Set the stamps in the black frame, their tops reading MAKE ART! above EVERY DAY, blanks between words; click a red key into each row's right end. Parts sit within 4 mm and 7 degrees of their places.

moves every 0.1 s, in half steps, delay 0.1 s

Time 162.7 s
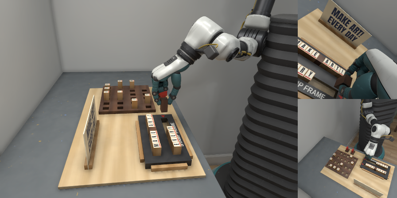C527 R513572385500600501401500488006t515532624i515562625m507545563r490542556l478542551e596537441

R511530469
R508532484
R506524492
R503512495
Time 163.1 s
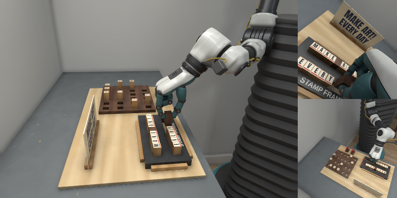C527 R515579376500600501401500488006t515532624i515562625m507545563r490542556l478542551e598535435

hold
hold
R503498502
hold
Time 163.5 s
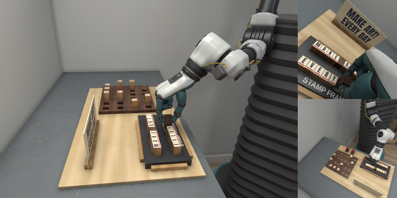C527 R515581376500600500401500488006t515532624i515562625m507545563r490542556l478542551e598535434

R506500499499502504500
R509504497497504508500
R509512497497504508500
R506516499
